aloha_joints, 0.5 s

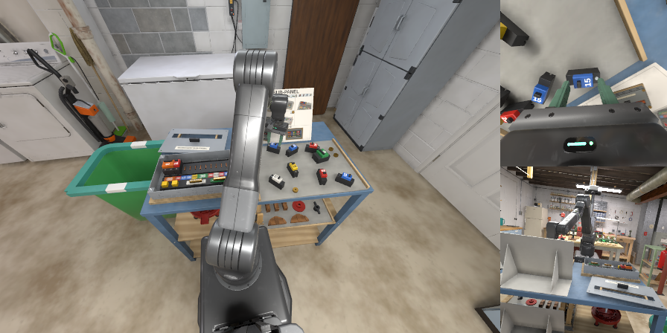R joints 21 51 67 0 62 13, 593 -277 79, -1 0 -100, 57 82 0, 53. Torso joints 457. Camera -90 -16 667, 66 -12 -74, -18 -98 0
[0.370, 0.890, 1.169, 0.000, 1.087, 0.233, 0.48, 0.457]

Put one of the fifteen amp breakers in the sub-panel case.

[0.372, 0.913, 1.185, 0.001, 1.045, 0.227, 0.48, 0.457]
